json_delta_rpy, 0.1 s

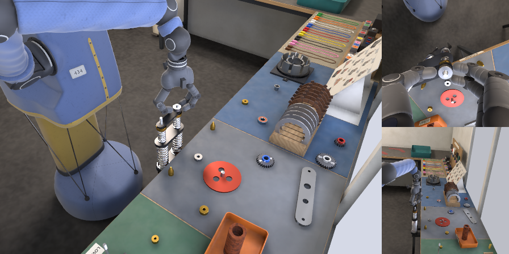R 640 -23 141, 0 0 -100, 47 88 0, 31, tips 0 -30 159, 15 24 160, -15 24 160. Base. Camera 1088 -664 782, -38 63 -68, 84 54 3

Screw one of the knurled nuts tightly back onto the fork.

{"arm": {"position": {"x": 0.5, "y": -0.3, "z": -0.6}, "rotation": {"roll": 0.0, "pitch": 0.0, "yaw": 10.5}, "grip": 0.20}}
